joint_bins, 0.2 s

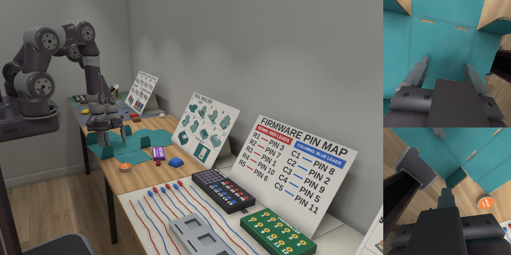R joints -17 19 49 111 -23 0 -17, 301 -115 886, 1 0 -100, 84 -54 0, 0. L joints -22 39 51 70 52 21 -118, 413 -20 835, -1 -30 -95, -100 0 1, 80. Torso joints 781. Base. Camera -109 -1305 1396, 59 73 -34, 78 -62 1

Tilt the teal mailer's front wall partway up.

126 113 168 103 92 127 92 0 129 131 141 103 158 145 105 217 128 128 128 128
